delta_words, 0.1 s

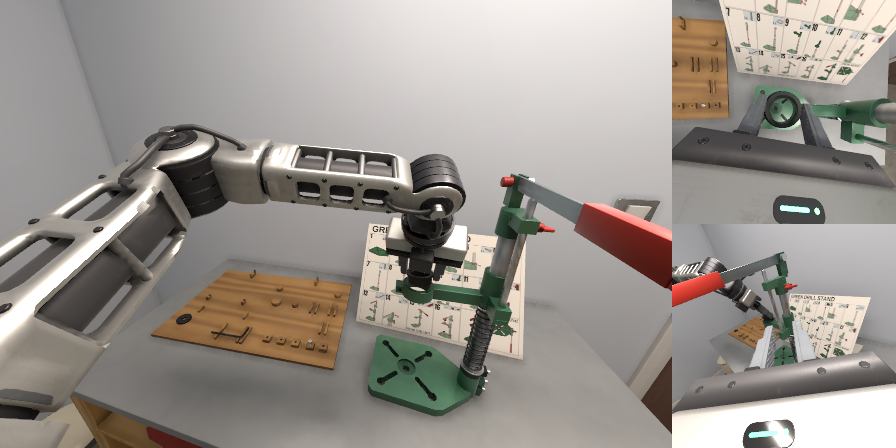R 396 139 145, -51 4 86, 86 0 51, 25. L 159 227 367, 22 84 49, 91 0 -41, 47. Base. Head 22 20. Camera 510, 0 34 94, 100 0 0

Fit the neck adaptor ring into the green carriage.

R right 0 L down 3 near 1 tipaway 5 tipright 3 close 10 B500500500
